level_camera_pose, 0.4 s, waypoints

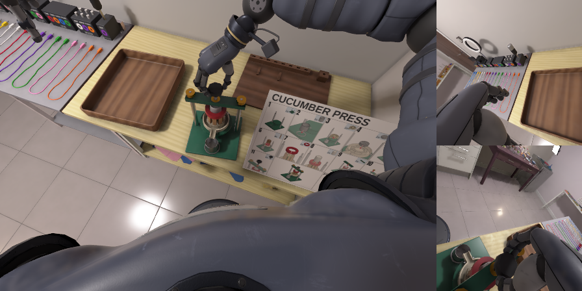R -8 411 364, 0 100 0, -94 0 -33, 39, tips 16 20 124, 24 73 125, 6 74 125, -10 43 56, -22 41 51. L -367 222 375, 0 100 1, 46 0 -89, 96, tips 15 12 123, 21 -106 124, 4 -106 125, -13 -107 122, -28 -104 102. Base. Head -12 66. Camera 653, 0 91 41, 100 0 0
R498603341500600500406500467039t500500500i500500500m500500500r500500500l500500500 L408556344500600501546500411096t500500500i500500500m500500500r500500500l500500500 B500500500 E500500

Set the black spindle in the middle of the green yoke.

R498604341500600500406500467024t501521495i499489498m500489497l501499501
